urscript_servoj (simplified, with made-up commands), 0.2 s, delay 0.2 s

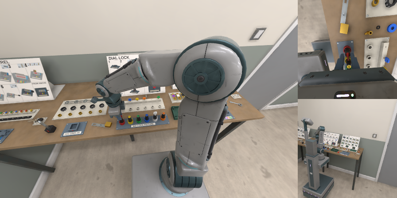R joints 8 11 58 119 -13 55 -34, 342 270 82, 3 0 -100, 100 1 3, 20. Torso joints 400. Base. Head -7 46. Camera 3 141 562, 69 -8 -72, -11 -99 0
servoj([0.1403, 0.1839, 1.0071, 2.0733, -0.2200, 0.9644, -0.5962])
rq_move(208)
set_torso([0.400])
set_base([0.000, 0.000, 0.0000])
set_head([-0.1148, 0.8082])

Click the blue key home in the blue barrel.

servoj([0.1486, 0.1692, 1.0113, 2.0614, -0.2033, 0.9829, -0.6118])
set_base([0.000, 0.000, 0.0001])
set_head([-0.1138, 0.8083])
